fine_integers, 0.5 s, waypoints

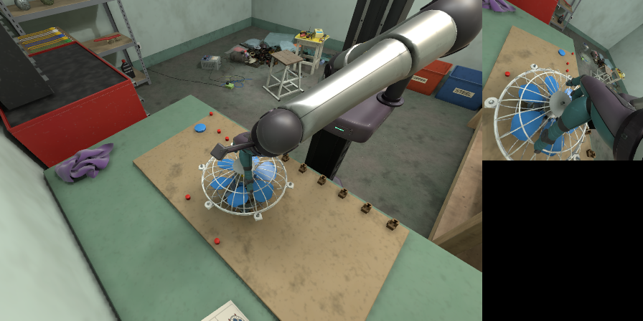R 533 -6 169, 4 -1 -100, -40 -92 -1, 96, tips 32 -33 112, 15 113 121, 6 45 62, -10 43 56, -22 42 51. Base. Camera 795 263 626, -45 -48 -76, -70 71 -3
53276,-553,16871,30744,-6430,606,9600,3228,-3322,11217,1541,11292,12068,603,4536,6234,-990,4298,5558,-2224,4204,5103,0,0,0

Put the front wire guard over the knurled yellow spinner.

53244,-533,16867,30782,-6410,513,8209,1106,-1268,12266,1490,11829,11772,605,4538,6225,-1001,4270,5561,-2172,4163,5118,2,3,4
